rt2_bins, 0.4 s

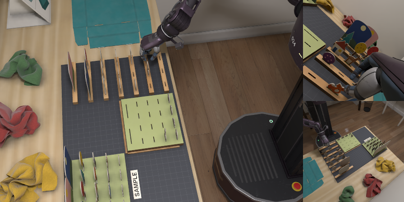R 588 -176 106, 8 0 -100, 100 -2 8, 6, tips 13 26 104, 13 53 105, 5 37 62, -8 34 55, -18 33 50. Base. Camera 727 744 1206, -9 -55 -83, -99 16 0

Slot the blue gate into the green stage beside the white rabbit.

0 129 89 115 128 128 128 234 128 128 128 128 128 128 128 128 128 128 128 128 128 128 128 128 128 128
